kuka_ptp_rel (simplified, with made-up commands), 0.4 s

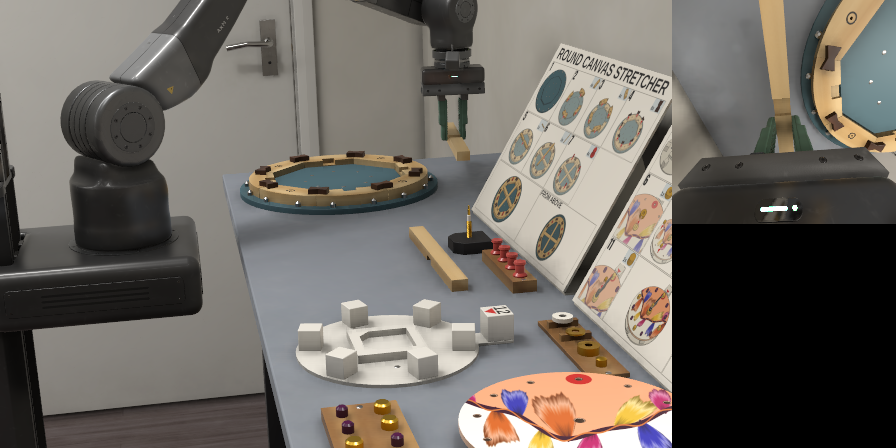R joints -32 56 53 0 70 -50, 650 291 84, 0 0 -100, -99 14 0, 21. Torso joints 487. Base. Camera 161 -1666 488, 13 95 -27, 99 -15 -5

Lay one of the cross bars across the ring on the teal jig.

PTP_REL {A1 -5.12, A2 -8.82, A3 17.15, A4 0.04, A5 -8.30, A6 1.68}
GRIP(0.0)
